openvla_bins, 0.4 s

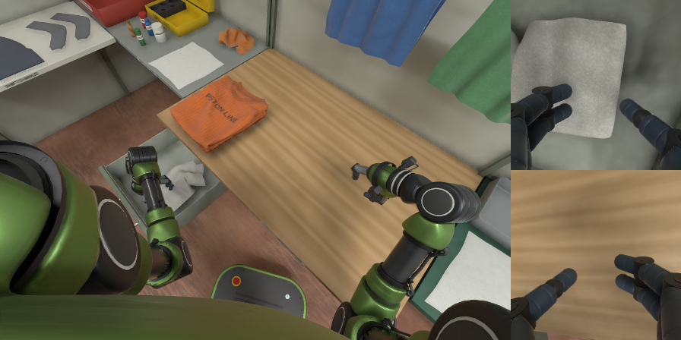R 306 41 641, 2 15 99, 66 74 -13, 39, tips 0 -28 145, 12 27 146, -12 28 147. L -380 92 925, 14 36 92, -67 72 -18, 49, tips 0 33 146, 12 -33 147, -12 -32 147. Base. Head 15 60. Camera 1557, 0 -50 -87

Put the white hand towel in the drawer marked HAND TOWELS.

128 128 128 128 128 128 79 128 128 128 128 128 128 128 128 128 127 131 139 127 127 129 105 128 129 128 128 127 128 128 127 128 128 128 128 128 128
